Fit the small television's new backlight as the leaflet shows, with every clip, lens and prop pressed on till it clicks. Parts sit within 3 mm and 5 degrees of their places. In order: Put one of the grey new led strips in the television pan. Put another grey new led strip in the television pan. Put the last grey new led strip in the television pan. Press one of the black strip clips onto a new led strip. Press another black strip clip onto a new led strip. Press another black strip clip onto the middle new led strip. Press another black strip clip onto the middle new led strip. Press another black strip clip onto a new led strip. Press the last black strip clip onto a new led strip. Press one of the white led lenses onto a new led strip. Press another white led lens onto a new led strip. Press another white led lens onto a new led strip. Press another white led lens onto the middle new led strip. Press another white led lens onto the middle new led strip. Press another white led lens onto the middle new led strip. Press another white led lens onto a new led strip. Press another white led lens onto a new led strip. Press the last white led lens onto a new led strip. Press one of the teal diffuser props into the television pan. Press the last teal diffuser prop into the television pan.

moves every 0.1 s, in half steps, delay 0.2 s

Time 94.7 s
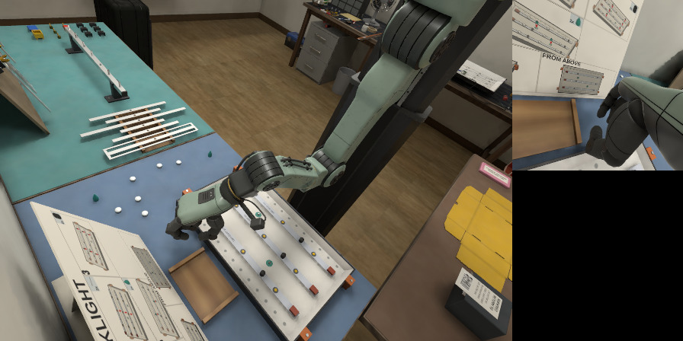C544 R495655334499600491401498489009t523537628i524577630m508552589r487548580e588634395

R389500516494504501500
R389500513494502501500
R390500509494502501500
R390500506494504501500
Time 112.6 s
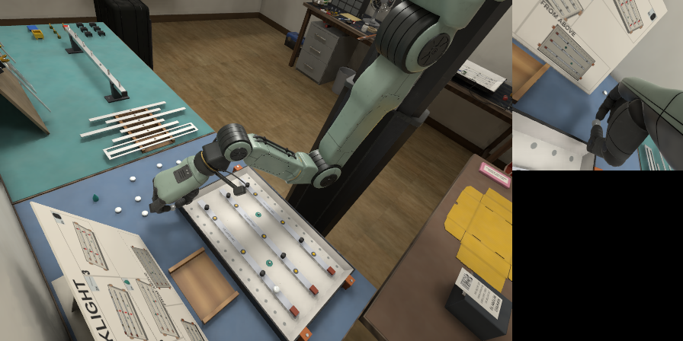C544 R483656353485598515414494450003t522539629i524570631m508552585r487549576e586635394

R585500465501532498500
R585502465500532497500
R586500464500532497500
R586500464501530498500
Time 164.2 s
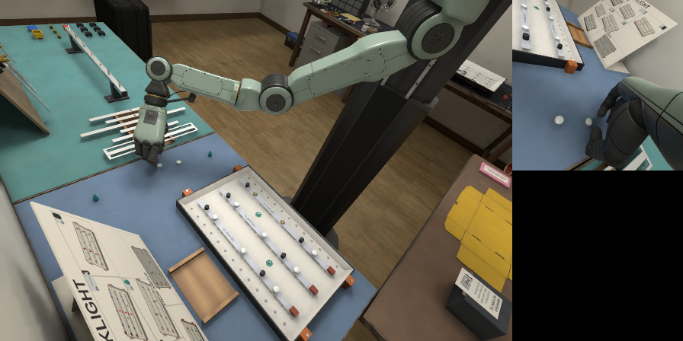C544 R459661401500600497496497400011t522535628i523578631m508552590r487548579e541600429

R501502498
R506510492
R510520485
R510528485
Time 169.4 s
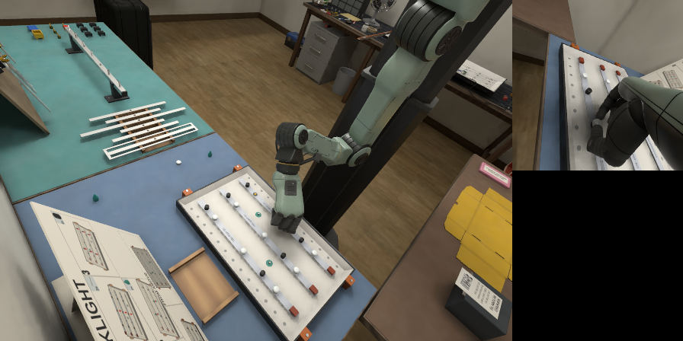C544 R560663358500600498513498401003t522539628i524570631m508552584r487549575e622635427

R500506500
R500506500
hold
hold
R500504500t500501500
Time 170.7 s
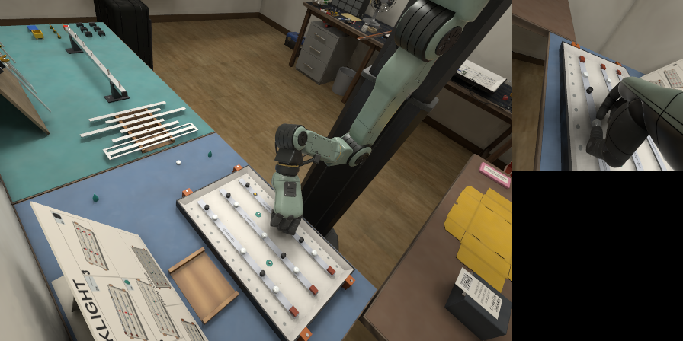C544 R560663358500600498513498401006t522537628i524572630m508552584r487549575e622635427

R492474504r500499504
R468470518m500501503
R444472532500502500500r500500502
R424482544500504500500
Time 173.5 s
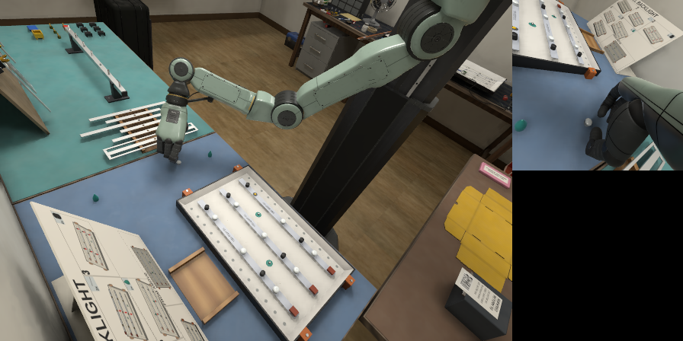C544 R472661408499600497496497400011t522535629i523578630m508553589r487548580e554612431

R509528486
R506530492t500502500i500499501
R503524497t500505500i500496501
R501516498i500495500
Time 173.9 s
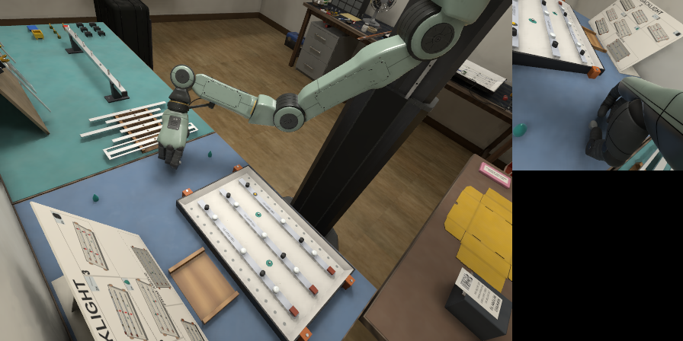C544 R474666405499600497496497400011t522535629i523578630m508553589r487548580e556614430

R500508500i501494500
hold
Ri500495500
Rt500498500i500499500
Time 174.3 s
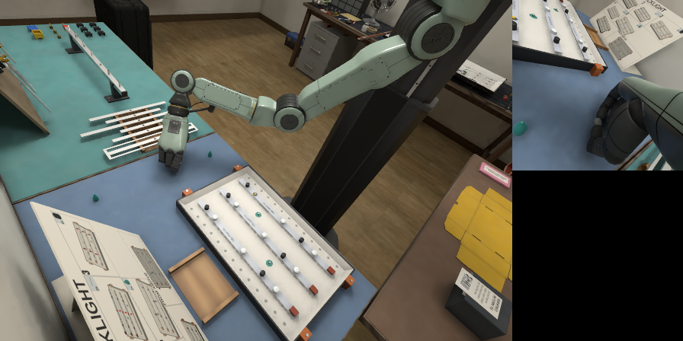C544 R474668405499600497496497400004t522539629i524573631m508553589r487548580e556614430

Rt500499499i500499499m500500499r500500499
Rm500500497r500500497
Rt500501500i500498500m500500496
Rr500500497
R502502501
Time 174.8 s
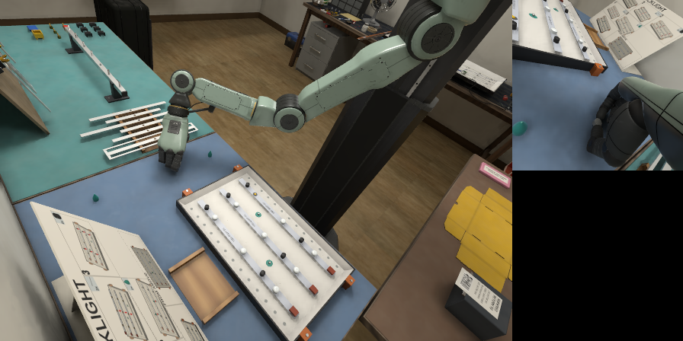C544 R474669405499600497496497400004t522539628i524571630m508553587r487548578e556614430

R502490501m500500499r500501498
R506476499
R525462492i500498500
R551456482r500500501
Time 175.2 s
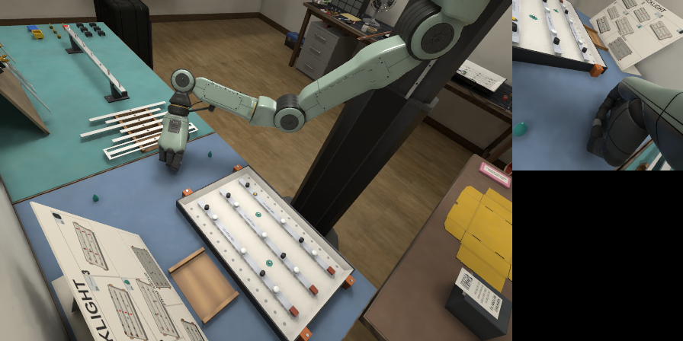C544 R474667405499600497496497400004t522539629i524570631m508553585r487549575e556614430

R574464472
R592476466
R599488464m500500501
R600492465
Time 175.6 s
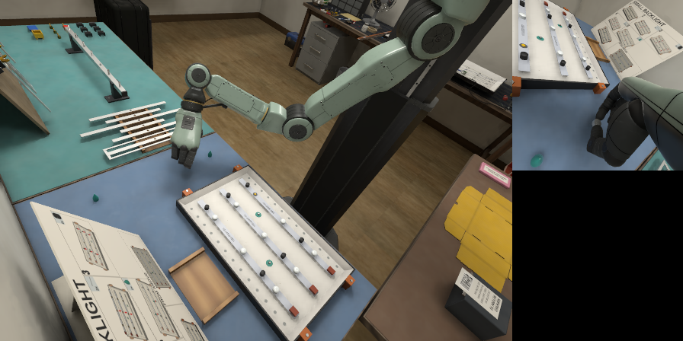C544 R487659400498600497496497400004t522539629i524570631m508553584r487549576e565620428

R600496465
R601498464
R600498462500500497500
R599496464
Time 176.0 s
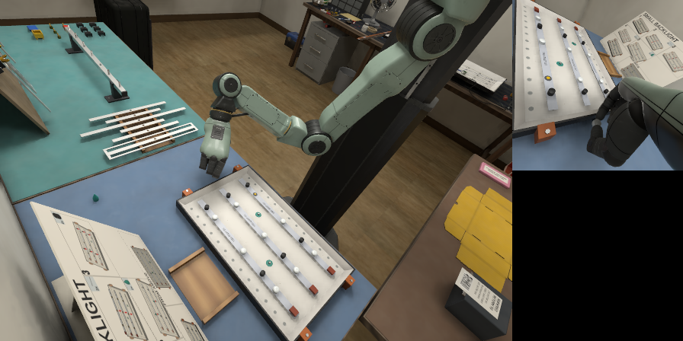C544 R509657393498600497496497400004t522539629i524570631m508553585r487549576e584629425

R590498468
R577500472
R555502480
R536504488
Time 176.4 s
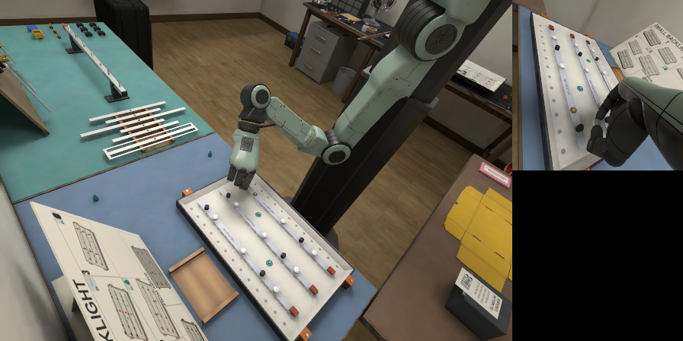C544 R529656385498600498496498400004t522539629i524570631m508553585r487549576e602634423

R517504495
R504502498
hold
hold
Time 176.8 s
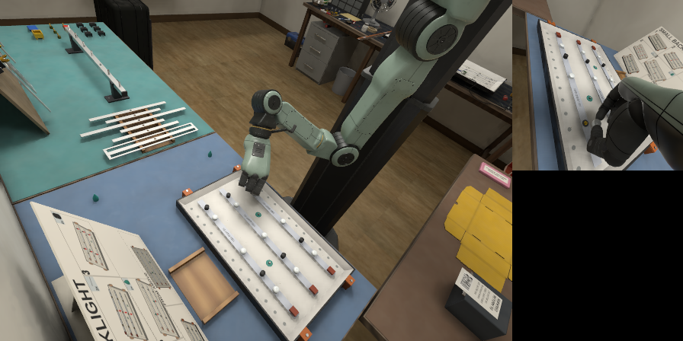C544 R536657383499600498496498400004t522539629i524570631m508553585r487549576e610635424

R507510495i501498499
R512518492t501502499m500500499
R513522493i501497498r500500499
R509524495
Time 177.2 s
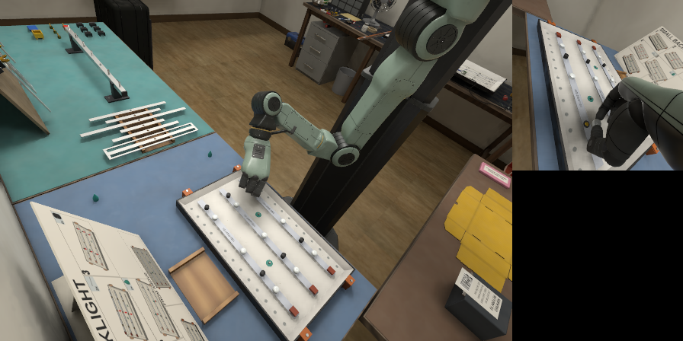C544 R537658382499600497496497400004t522539629i525570631m508553585r487549576e611635424

R504520495
R501516498
R500514500
R500510500
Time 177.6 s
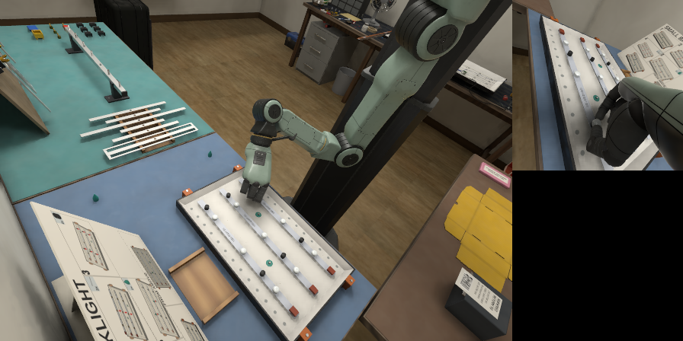C544 R538663381499600497496497400003t523539629i525569630m509553584r487549575e615635424

hold
hold
R500502500t500501500i500499500
Rt500500501i500500501
R500500500t500499500i500501500
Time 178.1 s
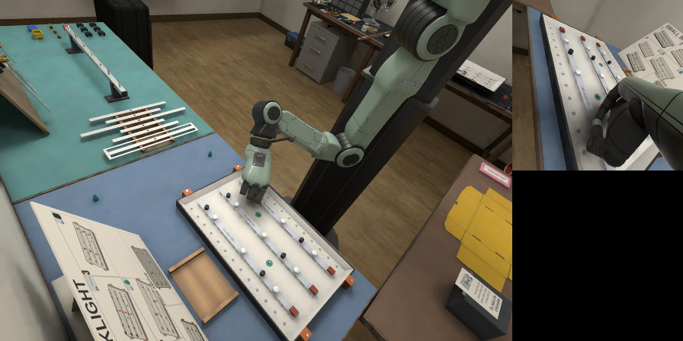C544 R538664381499600497496497400003t522539628i525569630m509553584r487549575e615635424

R500498500
R500498500t500499500i500501500
R500496500t500498500i500502500
R500496500t500494501i499505500
R500494500t500496500i499507500m500500503r500499502
R500484500t500499500m500500504r500499504
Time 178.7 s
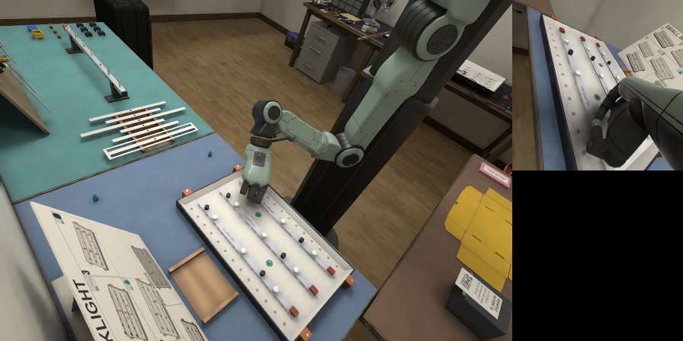C544 R538663381499600497496497400006t522537628i525571630m508553584r487549575e615635424

R495476503i499503500
R476470517500506500500m499500502r500500503
R455470530500510500500t500501500i500498500m499500502
R433480541500514500500i500499500m500500501
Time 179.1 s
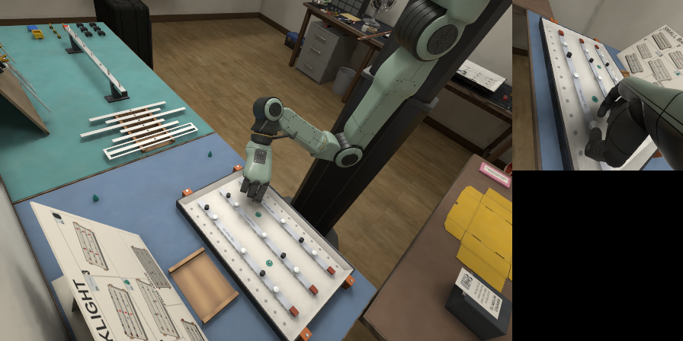C544 R538660381499600497496497400013t522534629i524578630m508553588r487548578e614635424

R421490550500516500500t500502500i500498500m500500498r500500498
R419496555500518500500t500501500i499500500m500500501r499500500
R421498560499518502500t500501500i500498500m500500499r500500499
R426498566499518502500i500499500m500500501r500500501
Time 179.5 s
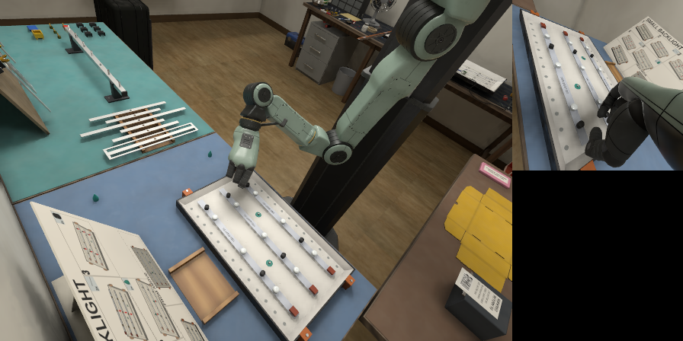C544 R524656390499600497486497401011t522535629i523577630m508553589r487548579e603634424

R432500574502520501500
R440500580502520501500t500501500m500500501
R449500582500518503500
R458504574500512503500
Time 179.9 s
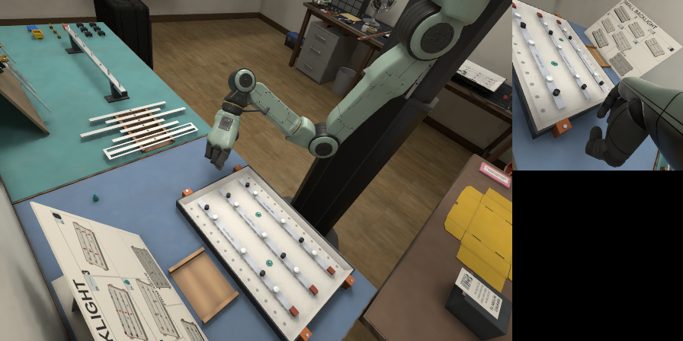C544 R508655404499600496472496404009t522536629i524576630m508552589r487548579e591632428

R467510563502508501500
R480516540
R489518520
R498512506
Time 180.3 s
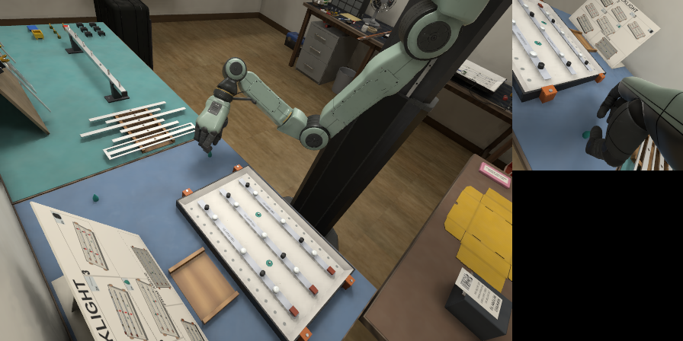C544 R498656421498600495462495407009t522536629i524576630m508552589r487548579e585629433

R500504500
hold
hold
R505512491
